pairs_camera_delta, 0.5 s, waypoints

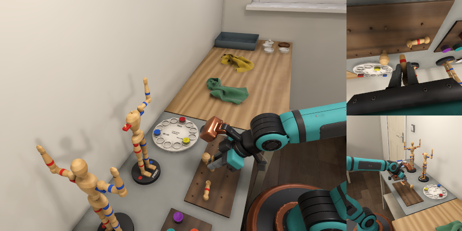R 132 163 709, -56 53 64, -25 63 -74, 15. Camera 679, -7 -77 -63

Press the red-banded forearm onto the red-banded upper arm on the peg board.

position x=-14 y=+34 z=-5 rotation rx=-0.8 ry=-1.4 rz=-1.0 grip=-15
